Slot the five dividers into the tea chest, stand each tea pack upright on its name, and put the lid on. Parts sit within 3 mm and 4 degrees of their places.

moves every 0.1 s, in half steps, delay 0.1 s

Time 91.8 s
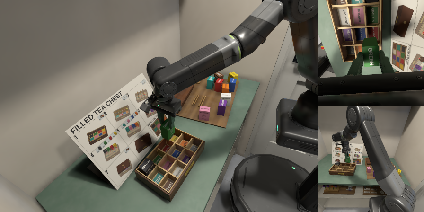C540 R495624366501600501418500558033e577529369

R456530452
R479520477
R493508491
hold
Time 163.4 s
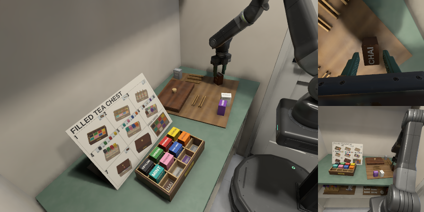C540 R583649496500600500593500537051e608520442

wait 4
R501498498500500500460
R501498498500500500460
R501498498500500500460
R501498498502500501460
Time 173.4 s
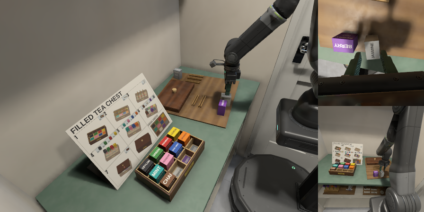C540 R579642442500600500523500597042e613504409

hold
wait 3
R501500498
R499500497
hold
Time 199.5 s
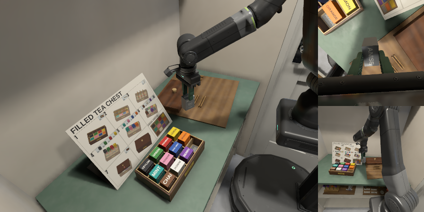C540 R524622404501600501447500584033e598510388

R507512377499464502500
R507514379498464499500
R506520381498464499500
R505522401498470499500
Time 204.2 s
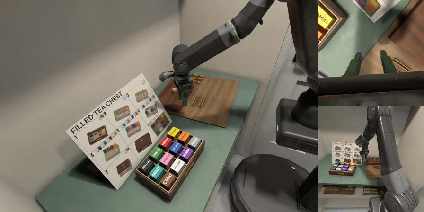C540 R518634424500600500483500599041e586519400

R484508622500548500500
R487510621502546501500
R486514618502546501500
R487520617502546501500
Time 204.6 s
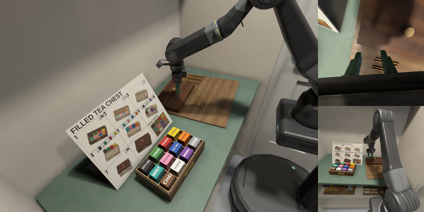C540 R514636450500600500518500598041e581526414

R486526608502542501500
R491528576500530500500
R497526544500518500500
R500514517
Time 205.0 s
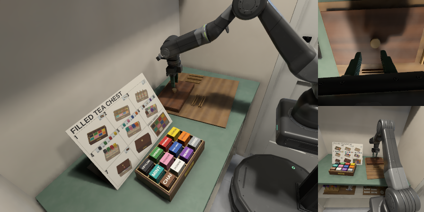C540 R512642469501600499544500590041e576536424

hold
hold
hold
hold
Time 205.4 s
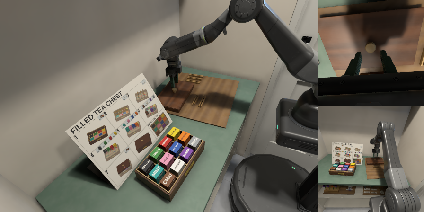C540 R512643471500600500545500589041e576536424

R501500498
hold
R501498498
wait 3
R500512500500500500503
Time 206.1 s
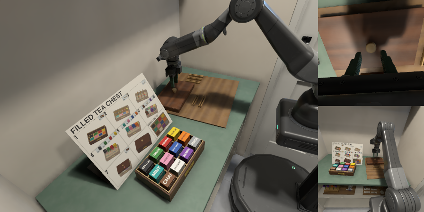C540 R511643471500600500545500589041e576536424

R497528501
R498540499
R500542500
R503538499
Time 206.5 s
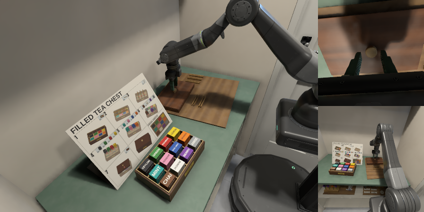C540 R511650471501600500545500589044e573540425

R503526499
R503514499
hold
hold
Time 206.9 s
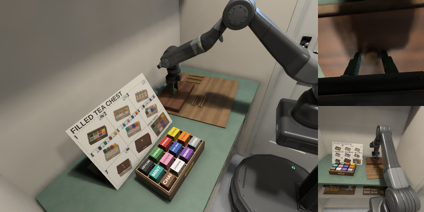C540 R511654471500600500545500589044e572542426

hold
R500498500499502502460
R500498500500502500460
R503498499502500501460
R503498499502498501466
R503498499500500500500
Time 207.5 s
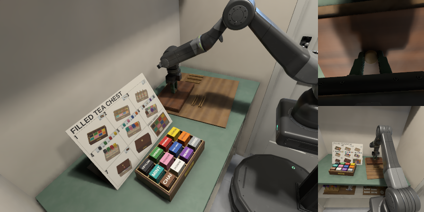C540 R511654471500600500545500589027e572542426

hold
R501488498
R501472498
R500444500
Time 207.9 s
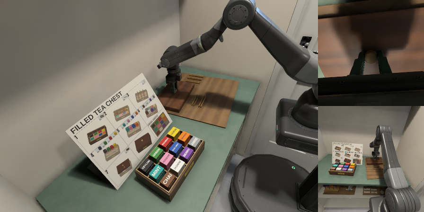C540 R511653471500600500546500589027e573541425

R502414501
R511402493
R531416480
R556438459
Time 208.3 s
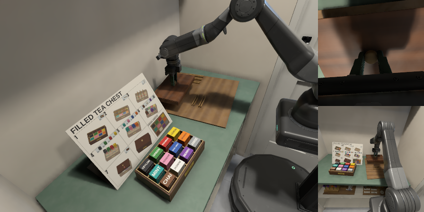C540 R512636470500600500546500589027e580531422

R579454437500502500500
R587466415500504500500
R584474401
R568482391498504499500
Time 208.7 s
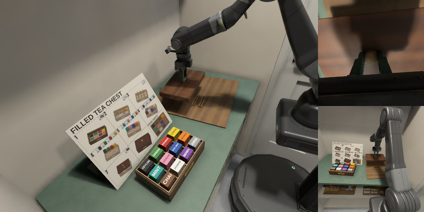C540 R528628455499600501547500588027e595515411

R550486382498506499500
R527490376
R505492372501504498500
R484496370498506499500
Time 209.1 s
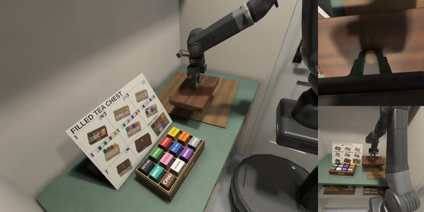C540 R537625430500600500550500587027e603508398

R469498371498506499500
R457500375498504499500
R446502380500504500500
R441506384499506502500
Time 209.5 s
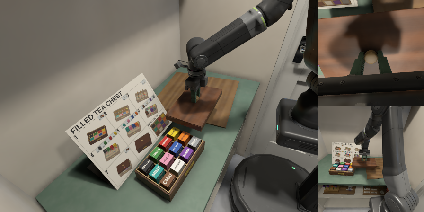C540 R530625403501600500554499584027e599509387

R438508385
R434510386497504501500
R431512387498504499500
R432516391500504500500
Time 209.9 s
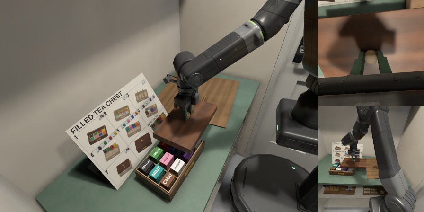C540 R516627379501600500557500582027e590516376

R430522395499504502500
R441524412497504501500
R460526440
R479520471499502502500
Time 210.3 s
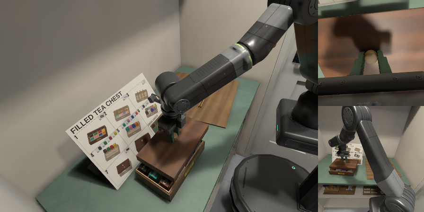C540 R503633358501600500559499581027e581527366

R493508491
R501498498
hold
hold
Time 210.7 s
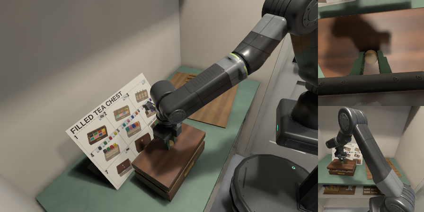C540 R501635356500600500560500580027e580528365

hold
hold
R503498503
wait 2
R502496501
hold
R501496503
R502502507496500499500
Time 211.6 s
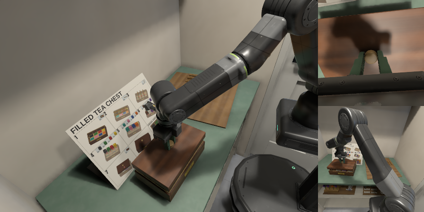C540 R501635356500600500560500580027e580528365

R502508511493500497500
R500514511
R500518504
R502514501
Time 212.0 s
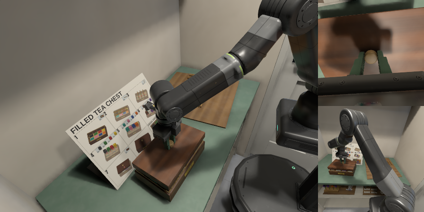C540 R500638358502600497560502580027e578530366

R503508499
R504502495
R505500491
R505502493502500501500
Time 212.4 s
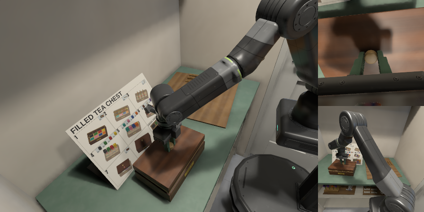C540 R500640357501600497560502580027e577530366

R503508497504500501500
R503510499504500501500
R504508501504500501500
hold
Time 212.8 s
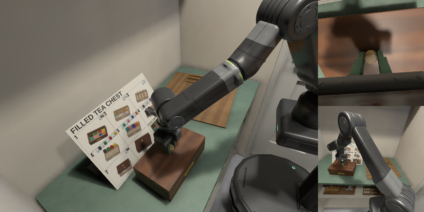C540 R501642356501600499560500580027e577531364

R504500501
hold
hold
R502502501500500500526
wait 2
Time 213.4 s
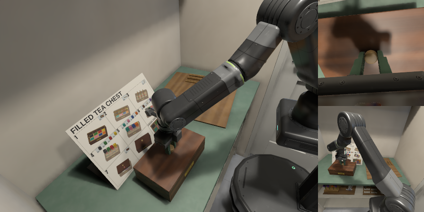C540 R501642356500600500560500580031e577531364

hold
hold
hold
R504486501
R504468501
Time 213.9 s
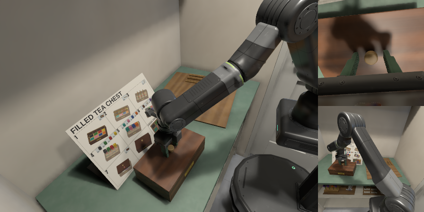C540 R501643356501600500560500580053e577531364

R508440495
R520410486
R535394475
R550394468
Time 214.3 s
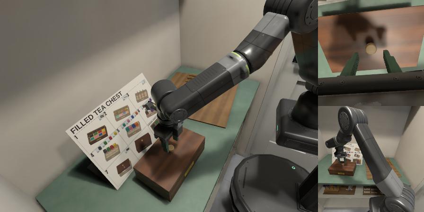C540 R503628354500600500560500580053e586522365

R545412470
R528434481
R511460493
R504482500
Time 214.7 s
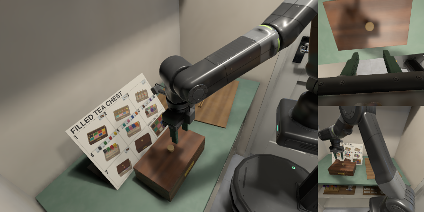C540 R511611349500600500560500580053e594516365

R502494501
hold
hold
hold
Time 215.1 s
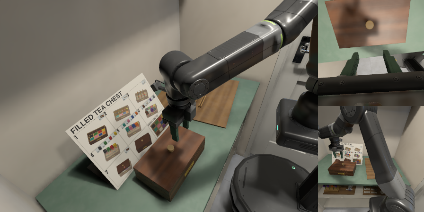C540 R511610349500600500560500580053e595515365

hold
hold
hold
hold
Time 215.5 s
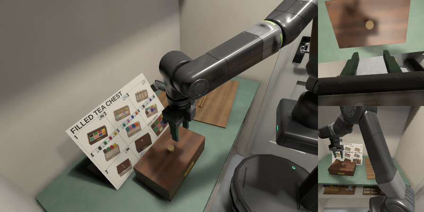C540 R511610349501600500560500580053e595515365

hold
